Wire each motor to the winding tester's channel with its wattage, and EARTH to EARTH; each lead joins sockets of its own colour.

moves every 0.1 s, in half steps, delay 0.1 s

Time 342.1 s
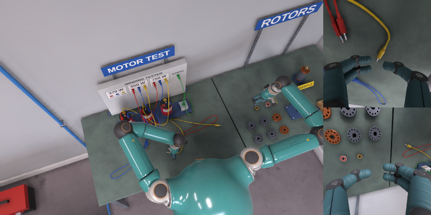C564 R623840416479598504406481471023t500480629i512519631m488519630e665787346 L492880356478598504521509403022t500520629i512481631m488481631e438787356

L514510496500532500500
L514512496500532500500
L514514496500532500500
L510518498500526500500
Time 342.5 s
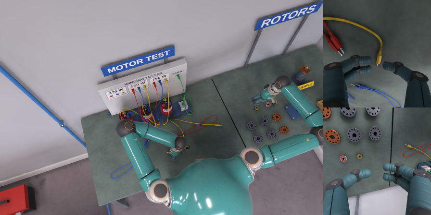C564 R623840417479598504406481471023t500480629i512519631m488519630e665787346 L495882355480597509496509400022t500520629i512481631m488481631e441789358

L506524498
L500526498
L494524498
L494518498
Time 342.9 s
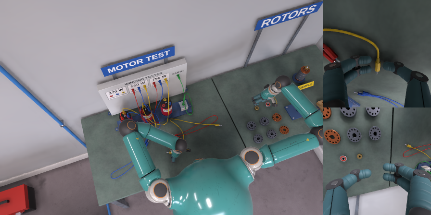C564 R623840417479598504406481471023t500480629i512519631m488519630e665787346 L495888355481598511488508401022t500520629i512481630m488481631e443793360

L496512498
L498510500
L498506502t500501502
L500504502t500502503
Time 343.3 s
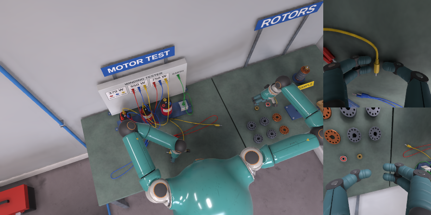C564 R623840416479598504406481471023t500480629i512519631m488519630e665787346 L495888354481598511488508401021t500519628i512480629m488481631e442794360

Li500501502
L500504502t500496502i500504501m500505500
L500504502t500496501
L500504502i500505501m500505500
L500502502t500497501i500505501m500505500
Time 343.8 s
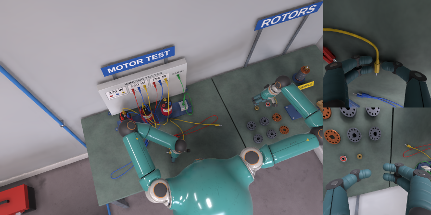C564 R623840416479598504406481471023t500480629i512519631m488519630e665787346 L495888355481598511488508401015t500516629i512484630m488485631e442794360

Lm500505500
Lt500497500i500505500m500505500
Lt500501500i500505500m500503500
Lm500500499
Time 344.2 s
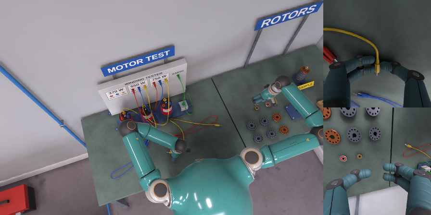C564 R623840416479598504406481471023t500480629i512519631m488519630e665787346 L495888355481598511488509401008t500514630i512488630m488489631e442794360

Li500504500
Lt500497499i500501500m500503499
L500502498t500493497i500502499m500506498
Lt500490495i500505497m500509496
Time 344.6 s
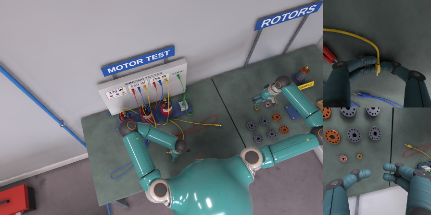C564 R623840417479598504406481471023t500480629i512519631m488519630e665787346 L495888355481598511488509401007t500515629i512491630m488490630e442794360

Li500506497
hold
hold
hold
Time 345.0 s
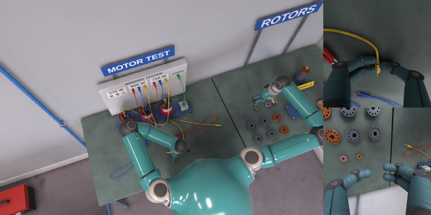C564 R623840416479598504406481471023t500480629i512519631m488519630e665787346 L495888355481598511488509401005t500513629i512491629m488490631e443794360

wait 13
L500502500
hold
hold
L500498500t500489494i500508496m500510495
L500494500t500483489i500513493m500516491
L500482500t500481486i500515491m500518489
L500472502t500484489i500512493m500516491
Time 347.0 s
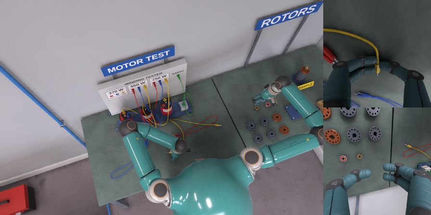C564 R623840417479598504406481471023t500480629i512519631m488519630e665787346 L495886355481598511488508401004t500512629i512492629m488490631e442792360

L500462506506494502500
L502454510510486504500t500484489
L506444522518474504500
L510438534524462504500
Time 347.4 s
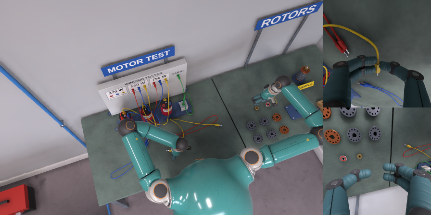C564 R623840416479598504406481471023t500480629i512519631m488519630e665787346 L496878357478596515495514401004t500512629i512492630m488490631e443788359

L510432542532454506500e538444498
L508428544540448504500
L504428544546444502500
L500432544550444499500t500483488i500513493m500517490
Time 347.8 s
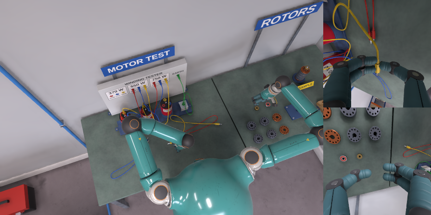C564 R623840417479598504406481471023t500480629i512519631m488519630e665787346 L497863366467590530528539413004t500512629i512492630m488490631e450776358

L498438546552444495500t500481486i500514491m500518488
L495442550556446493500t500483488i500513492m500517490
L495446556558450489500t500483489i500512493m500516491e532472494
L493452560560452487500e530478496
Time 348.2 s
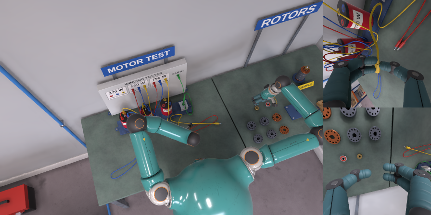C564 R623840416479598504406481471023t500480629i512519631m488519630e665787346 L496849377455575547559565453004t500513630i512493630m488491631e457769357

L493458564560454485500
L491464568562458481500
L489468572564464479500e530488500
L487474574564468477500t500481486i500514491m500518488e534488500
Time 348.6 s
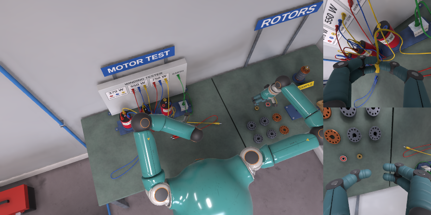C564 R623840417479598504406481471023t500480629i512519631m488519630e665787346 L494839394444554563576563513004t500512630i512492630m488491632e464765357

L489476578566470475500t500479484i500516490m500520487e526504508
L487480582566474473500t500478482i500518488m500521485e524512510
L483482586564480473500e524512510
L481484586562484475500t500477482e516520514
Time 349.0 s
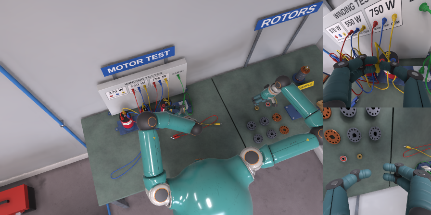C564 R623840417479598504406481471023t500480629i512519631m488519630e665787346 L491834410440534572579536549004t500512630i512493630m488491632e469766358

L475502578550488479500
L473522566534494484500
L478524544518498492500
L486520522
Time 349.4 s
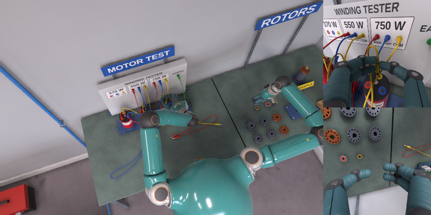C564 R622840417479598504406481471023t500480629i512519631m488519630e665786346 L485835427438518576578505563003t500512630i512493630m488490632e470775362

L494512510t500478483i500517489m500521486
L496508504500502500500t500481486i500514491m500518489
Lt500483488i500513493m500517490
L498502502i500513492
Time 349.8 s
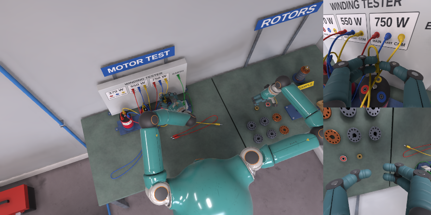C564 R623840416479598504406481471023t500480629i512519631m488519630e665786346 L484837428438517577578505562004t500512630i512493630m488491632e469776363

hold
hold
hold
hold
L500508500
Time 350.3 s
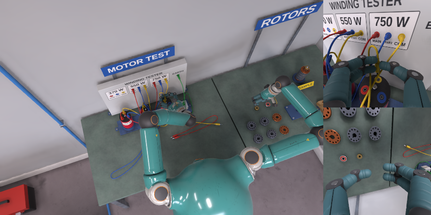C564 R623840416479598504406481471023t500480629i512519631m488519630e665786346 L484837428438518577578505562004t500512630i512493631m488491632e469776363

L502514500
L502518500502500502500
L502516500
L502514500
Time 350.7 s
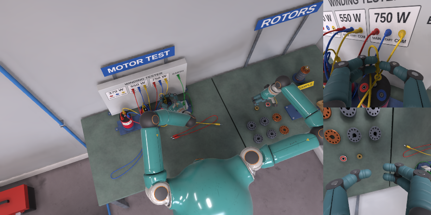C564 R623840416479598504406481471023t500480629i512519631m488519630e665786346 L485840428438516577578505562004t500512630i512493631m488491632e470779364

L500514500
L500514500
L500514500
L500512500t500480485i500515490m500519488
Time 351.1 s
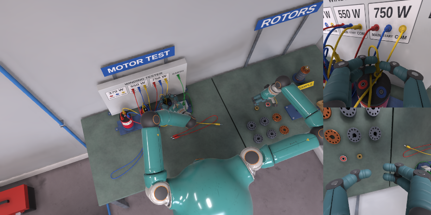C564 R623840416479598504406481471023t500480629i512519631m488519630e665786346 L485842428438516577578505562004t500512630i512493631m488491632e471780365

L498512500t500478483i500516489m500520486
L498510500t500477481i500518488m500522485
hold
hold
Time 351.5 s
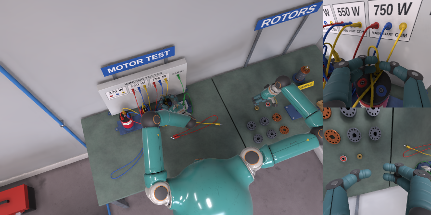C564 R623840416479598504406481471023t500480629i512519631m488519630e665786346 L485844428438516577578505562003t500512630i512493630m488491632e471781365

hold
hold
L498514500
L498522500
L498526498
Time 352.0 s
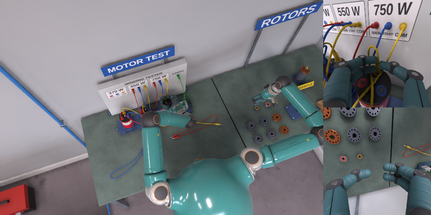C564 R623840416479598504406481471023t500480629i512519631m488519630e665786346 L485844428438516577578504562003t500512630i512493631m488491632e471782366

L498524498
L498522498
hold
hold
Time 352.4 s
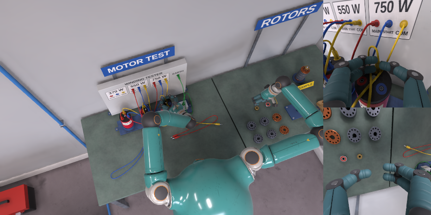C564 R623840416479598504406481471023t500480629i512519631m488519630e665786346 L485845428438515577578504562003t500512630i512493631m488491632e471783366

hold
hold
L498512500
L498504500
L498500500
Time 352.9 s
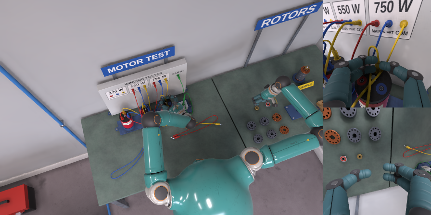C564 R623840416479598504406481471023t500480629i512519631m488519630e665787346 L485845428438516577578504562003t500512630i512493631m488491632e471783366

L498498500
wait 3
Lt500478483i500516489m500520486
L500500498t500488491i500506494m500510492
L502498496t500500498i500495499m500497497
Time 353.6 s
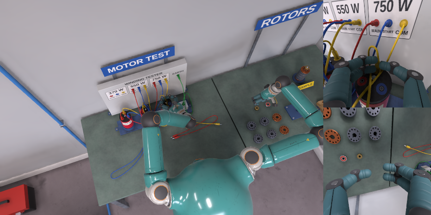C564 R623840417479598504406481471023t500480629i512519631m488519630e665787346 L485845428438517577578505562003t500512631i512493631m488491632e471782366

L504494492t500505499i500491500m500493498
L512488484i500491501m500492499
L518484476i500495501m500495500
L526474470498500498500t500505500i500495500m500495500e518470490
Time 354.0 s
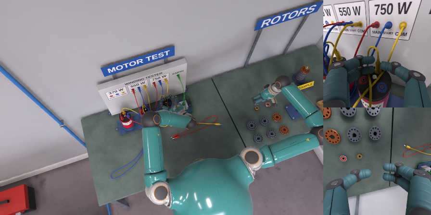C564 R623840417479598504406481471023t500480629i512519631m488519630e665786346 L486844427438516577578505562013t500516629i512486630m488486630e472781365

L534466464498500494500e536450482
L552476463492498482500t500502500e528458484
L572494467484496466500e510480492
L586518473478494452500
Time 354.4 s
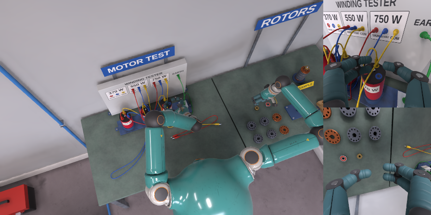C564 R623840416479598504406481471023t500480629i512519631m488519630e665787346 L494838419439522576578502562022t500520629i512481630m488481630e477773362

L594532477477492446500
L596538479473490442500
L594538479471486440500
L590538481469482442500
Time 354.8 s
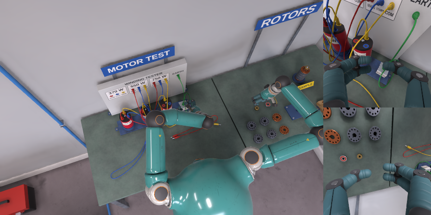C564 R623840416479598504406481471023t500480629i512519631m488519630e665787346 L517846413453562563569481570022t500520629i512481630m488481630e477779365

L590538481465480444500
L590540483463478444500
L590540483463476446500
L590540481460474452500
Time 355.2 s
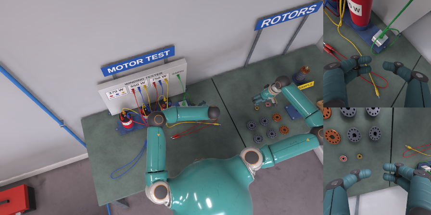C564 R623840416479598504406481471023t500480629i512519631m488519630e665787346 L535854408474588541550476583022t500520629i512481630m488481630e479787367

L592542481458474454500
L592546481456474458500
L590550483458476464500
L574556485464480470500
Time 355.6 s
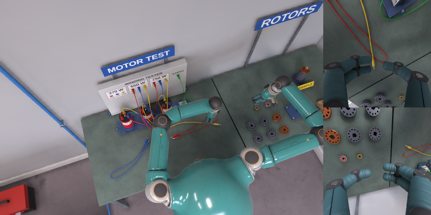C564 R623840416479598504406481471023t500480629i512519631m488519630e665787346 L556863404502600508525492596022t500520629i512481630m488481630e485802369

L552562491472484478500
L526550496484490488500
L510534498
L500518500
